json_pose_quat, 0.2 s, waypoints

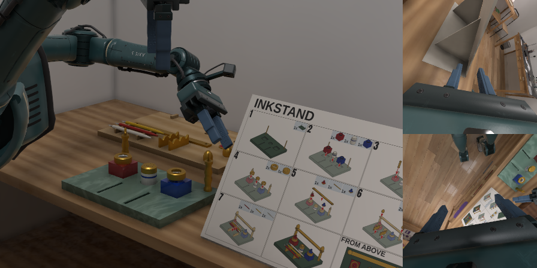R 332 -117 401, 0 0 -100, 0 100 0, 110. L 489 123 173, 27 -77 -58, -65 -59 48, 36. Base. Camera 213 -1132 613, 17 93 -32, 98 -17 3
{"right": {"position": [0.332, -0.117, 0.401], "rotation": [0.001, 0.000, -1.000, 0.000], "gripper": 0.110}, "left": {"position": [0.489, 0.123, 0.173], "rotation": [0.369, 0.849, -0.261, 0.275], "gripper": 0.036}, "base": [0.000, 0.000, 0.000]}

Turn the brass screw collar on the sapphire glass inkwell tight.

{"left": {"position": [0.476, 0.140, 0.167], "rotation": [0.354, 0.879, -0.182, 0.262], "gripper": 0.055}}
